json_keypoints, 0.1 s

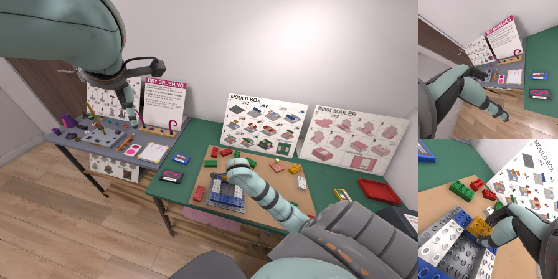R 362 -333 57, 0 0 -100, 71 -70 1, 27, tips 13 19 104, 18 58 105, 4 59 105. L 475 -43 398, 0 0 -100, -100 0 0, 81, tips 13 10 103, 18 -89 104, 3 -90 105. Base. Camera 122 -46 595, 61 -41 -67, -52 -85 5
{"right": {"points": [361.1, -332.9, 176.7, 344.9, -317.0, 56.5, 378.5, -349.9, 56.8], "thumb": [12.6, 19.1, 104.3], "index": [17.8, 58.3, 105.3], "middle": [3.7, 59.2, 105.3]}, "left": {"points": [474.9, -43.3, 517.9, 424.7, -43.2, 397.9, 525.3, -43.1, 397.9], "thumb": [12.7, 10.3, 103.3], "index": [17.8, -89.0, 104.3], "middle": [3.5, -89.5, 105.3]}, "base": [0.0, 0.0, 0.000]}

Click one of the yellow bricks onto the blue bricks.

{"right": {"points": [361.3, -333.2, 173.9, 350.6, -322.8, 53.8, 372.8, -344.5, 53.9], "thumb": [15.6, 49.0, 93.3], "index": [16.8, 38.2, 98.2], "middle": [3.7, 49.2, 101.3]}, "left": {"points": [475.1, -43.5, 517.8, 424.7, -43.3, 397.8, 525.3, -43.3, 397.8]}}
